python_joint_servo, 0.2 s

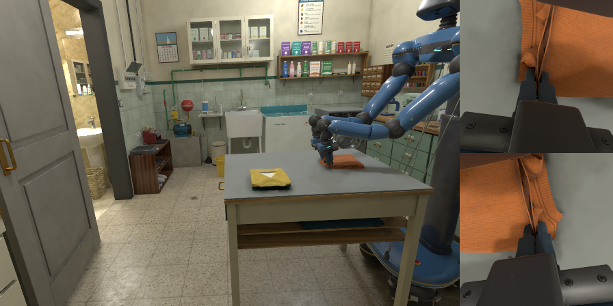R joints -13 34 66 11 -111 -73, 569 -58 853, -23 13 -96, 97 0 -23, 6. L joints -14 35 65 11 -111 -72, 568 52 854, -23 -13 -96, -97 1 23, 7. Torso joints 665. Base. Camera 1032 1379 1298, 7 -96 -27, -100 -6 -5
right.servo_j([-0.232, 0.599, 1.144, 0.196, -1.931, -1.268])
right.gripper.move(0.006)
left.servo_j([-0.245, 0.605, 1.137, 0.194, -1.931, -1.265])
left.gripper.move(0.007)
torso.move(0.665)
base.move(0.000, 0.000, 0.000)

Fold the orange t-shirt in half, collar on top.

right.servo_j([-0.243, 0.584, 1.183, 0.164, -1.925, -1.272])
right.gripper.move(0.046)
left.servo_j([-0.256, 0.593, 1.171, 0.166, -1.925, -1.259])
left.gripper.move(0.047)
